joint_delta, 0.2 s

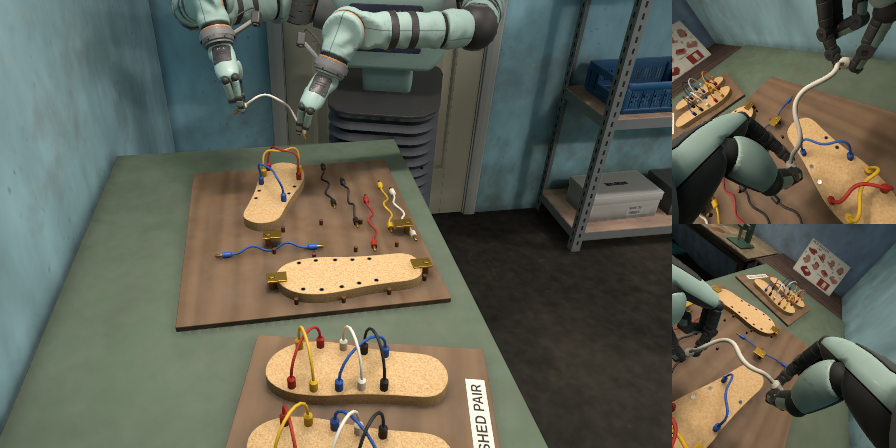R joints 89 65 -53 81 111 -82 50, 646 -219 218, -9 19 -98, 97 25 -4, 0, tips 13 31 104, 14 49 105, 6 38 53. L joints 106 23 -71 66 97 -78 94, 617 -111 166, -18 -33 -93, -98 6 17, 0, tips 13 -29 104, 13 -48 105, 6 -37 55. Torso joints 172. Base. Camera 1622 146 632, -82 -15 -56, -18 98 0

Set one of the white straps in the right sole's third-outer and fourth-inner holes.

R434503527491520563459499t502512496i502487495m500500500 L502487491489491497511501t502488496i502512496m500500498 B500500500
